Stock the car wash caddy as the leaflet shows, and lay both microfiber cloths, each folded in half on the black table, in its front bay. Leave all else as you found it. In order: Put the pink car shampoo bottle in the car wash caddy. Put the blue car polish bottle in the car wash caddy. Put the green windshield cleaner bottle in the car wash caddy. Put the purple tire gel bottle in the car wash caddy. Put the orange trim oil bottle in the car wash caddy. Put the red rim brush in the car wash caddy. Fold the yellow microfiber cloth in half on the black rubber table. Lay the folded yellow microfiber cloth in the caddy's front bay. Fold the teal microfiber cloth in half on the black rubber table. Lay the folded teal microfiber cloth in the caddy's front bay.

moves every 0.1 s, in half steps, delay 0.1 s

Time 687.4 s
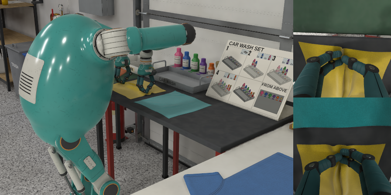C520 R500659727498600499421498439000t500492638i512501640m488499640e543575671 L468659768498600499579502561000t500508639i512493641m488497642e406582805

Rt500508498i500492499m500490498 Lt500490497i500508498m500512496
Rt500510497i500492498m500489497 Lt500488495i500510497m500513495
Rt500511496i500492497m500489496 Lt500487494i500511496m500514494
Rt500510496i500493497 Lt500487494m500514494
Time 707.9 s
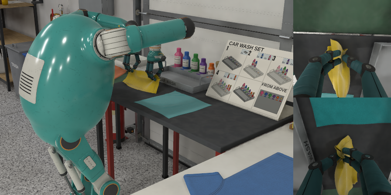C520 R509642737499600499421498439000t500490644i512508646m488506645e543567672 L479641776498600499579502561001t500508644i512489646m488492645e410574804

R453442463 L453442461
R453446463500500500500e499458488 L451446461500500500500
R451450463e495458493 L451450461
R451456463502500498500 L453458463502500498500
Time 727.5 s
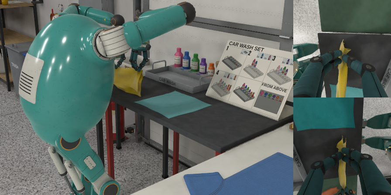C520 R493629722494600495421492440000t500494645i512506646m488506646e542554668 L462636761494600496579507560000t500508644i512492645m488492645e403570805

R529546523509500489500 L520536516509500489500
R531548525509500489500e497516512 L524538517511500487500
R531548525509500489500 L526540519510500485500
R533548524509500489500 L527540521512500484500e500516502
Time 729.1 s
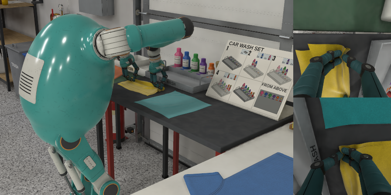C520 R519657743519597514423523441000t500493645i512506646m488506646e541569674 L483657777527594521575466557000t500508645i512492646m488493645e406583804

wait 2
R500502500t500500499i500501499m500501499 L500502500t500500499i500499500m500498500
Rt500487500i500513500m500513500 L500504500t500512501i500488501m500487501
R500502498t500479501i500521501m500521501 Lt500520501i500481501m500481501
R498502498t500479501i500520501m500520501 L496500496t500519501i500482501m500482501
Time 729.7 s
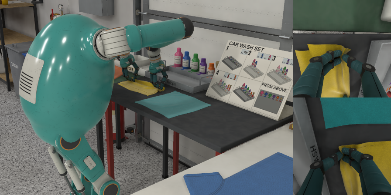C520 R519657743519597514423523441007t500488645i512512646m488512646e541569674 L483657777527594521575466557010t500514645i512487646m488487646e406583804

R494500497 L493498495i500486500
R491500495t500495500i500509500m500507500 L491500495i500489501m500491501
R493502495i500507500m500505500 L491500495i500490501m500492501
R493500495i500507500m500505500 L491500493i500491501
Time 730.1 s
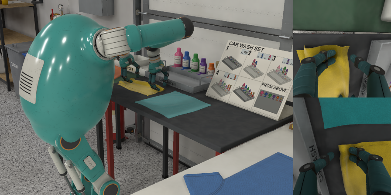C520 R518657742519597514423523441038t500471646i512525646m488526646e541569674 L482656776528594521575465557037t500529645i512475645m488474646e405583805

R493500495i500506501 L491502493m500494501
R496498496i500505501m500504501 L493500495i500493502m500494501
R500494498 L498494498m500495501
R502486502i500503501e498484500 L500488502
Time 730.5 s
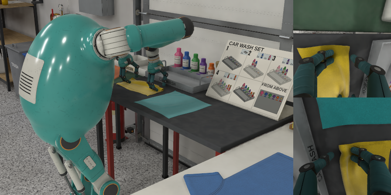C520 R517657741518597514423523441042t500471646i512530646m488530646e542568674 L481656775528594521575465557042t500529645i512470646m488470647e405582805

R504476504i500501501m500499500 L504474504m500499500e500478502
R504468504i500498500m500498500 L505462505i500502500m500503500e504470500
R502468502498500502500i500497500 L507464507497500506500i500505499m500504499
R498468502495500507500i500497500 L509472509491500513500
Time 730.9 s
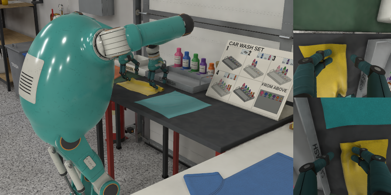C520 R518651741518597514423523441042t500471646i512531647m488529647e542564673 L481650776527594521575466557044t500529645i512467647m488469647e405577805

R498474502489500513500i500498500 L511480509484500520500m500502500
R498478500486500518500 L513482511481500524500i500502500
R498482500486500520500 L514484513481500524500
R498484500488500518500 L513488511481500524500
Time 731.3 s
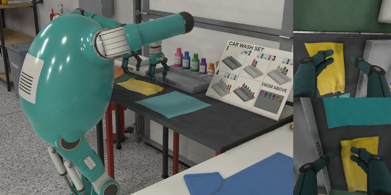C520 R517645741508599506421510440041t500471646i512529647m488529647e542564673 L484645778512599509579485560041t500529645i512471647m488471647e411575804

R496490500491500513500 L509490509486500518500
R496494500493500509500 L507494505491500511500
hold
L500500500498500502500
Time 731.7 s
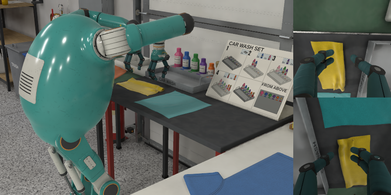C520 R517643741499600500420499439041t500471646i512529647m488529647e541565673 L485643780500600499580500561040t500529645i512472647m488472647e415575804

hold
R500500500 L500500500
R500504500500498500500i500499500m500499500 L500504500500498500500t500497500i500502500m500503500
R500522496498494502500t500505499i500496499m500496499 L494522497500494502500t500496499i500503499m500504499
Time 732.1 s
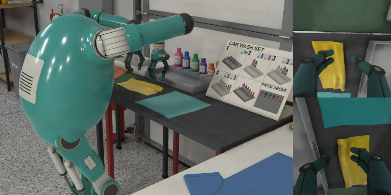C520 R517643741499600500421499439041t500471646i512529647m488529647e541565673 L485643780499600499579501561040t500529645i512472647m488472647e415575804

R499542492496490502500t500502500i500497500m500497500 L489542491498490504500t500498500i500502500m500502500
R499548492496490502500t500505499i500496499m500496499e499524506 L487546489496490504500t500495499i500504499m500504499
R499542492496490504500t500500501i500499500m500499500 L489542491496490502500t500500501i500501500m500500501
R500534496t500499500 L493534495m500499500
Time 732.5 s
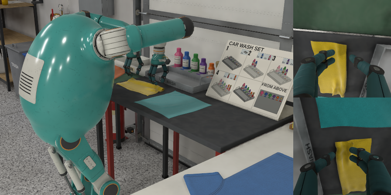C520 R516652740497600497425496434033t500475645i512525646m488525646e541570674 L483651778497600497575504566032t500525645i512475646m488475646e415579804

R500530496i500501500 L496530496m500499500
R500526498t500499500 L498526498t500501500
R498524500 L498524500
R500514500 L500514500i500499500
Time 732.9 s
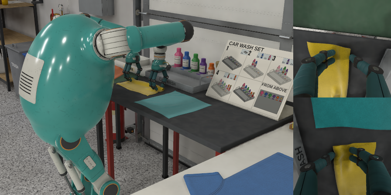C520 R516658739496600496426495433035t500473645i512525646m488525646e541574675 L482658777497600497574505567034t500526646i512475646m488475646e415582803

R500506500500498500500
hold
Ri500500501 L500506500498500502500i500499501
hold
